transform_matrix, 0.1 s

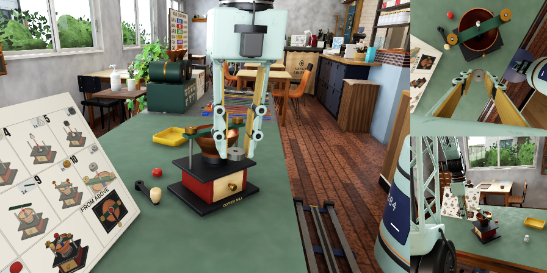R 534 159 184, 1 -2 -100, -95 -31 0, 39. Camera 503 674 380, 17 -93 -34, -98 -19 2
matrix: 0.307 -0.952 0.006 0.534 -0.952 -0.307 -0.019 0.159 0.020 0.000 -1.000 0.184; gripper: 0.039

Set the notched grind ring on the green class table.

matrix: 0.161 -0.987 0.003 0.521 -0.987 -0.161 0.002 0.184 -0.001 -0.003 -1.000 0.140; gripper: 0.029
